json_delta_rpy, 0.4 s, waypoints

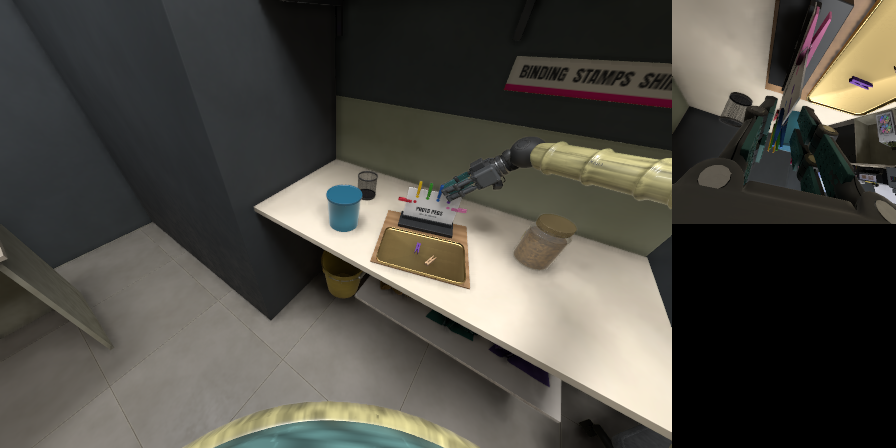R 882 -338 179, 20 67 -71, -96 29 0, 28. Camera 136 5 623, 77 6 -64, 8 -100 0

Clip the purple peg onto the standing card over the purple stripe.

{"arm": {"position": {"x": -8.6, "y": 1.4, "z": 29.1}, "rotation": {"roll": -3.1, "pitch": -3.6, "yaw": 1.6}}}
